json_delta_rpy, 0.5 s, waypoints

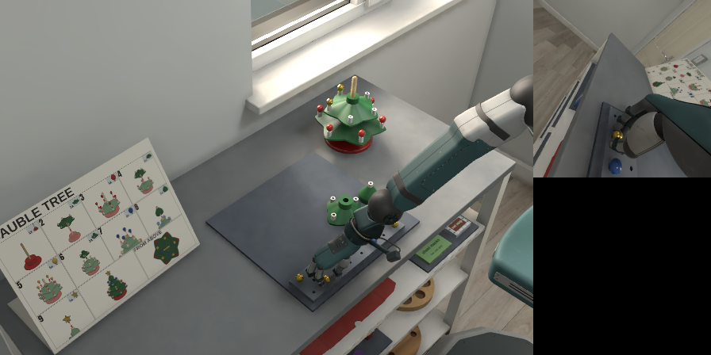R 389 459 37, 11 -5 -99, 46 89 0, 13, tips 15 34 124, 24 61 126, 6 62 125. Camera -146 1190 1195, 52 -52 -68, -71 -71 0

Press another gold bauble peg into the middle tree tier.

{"arm": {"position": {"x": 0.6, "y": -0.8, "z": 11.6}, "rotation": {"roll": 0.3, "pitch": 0.1, "yaw": -0.1}, "grip": 0.00, "thumb": {"thumb_x": 2.0, "thumb_y": 22.0, "thumb_z": -8.0}, "index": {"index_x": -2.0, "index_y": -10.0, "index_z": -4.0}, "middle": {"middle_x": 0.0, "middle_y": -9.0, "middle_z": -4.0}}}
